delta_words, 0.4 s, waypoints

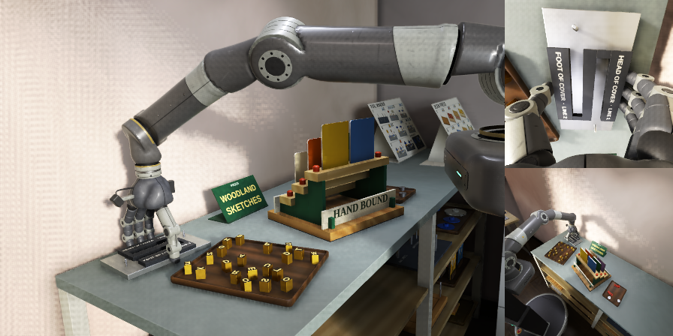R -254 391 978, 0 100 -1, -72 1 70, 120, tips 0 -74 177, 30 70 178, 0 70 178, -30 70 178. Base. Camera 1297, -1 21 98, 100 5 0

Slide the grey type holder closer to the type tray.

R right 1 near 3 tipaway 0 close 15t500533500i500478501m500478501r500478501 B500500500
